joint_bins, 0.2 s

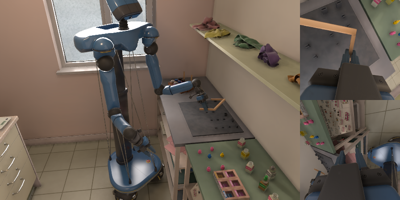R joints 21 8 98 35 -96 22, 525 -250 956, 32 48 -82, -50 -65 -58, 34. L joints 26 6 109 14 -86 -13, 535 380 997, 52 -1 -85, 16 -98 11, 9. Torso joints 780. Base. Camera 1265 -988 1947, -61 61 -50, 71 70 -2

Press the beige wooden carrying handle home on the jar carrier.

118 131 120 142 136 155 91 111 109 149 129 145 123 0 128 128 128 128
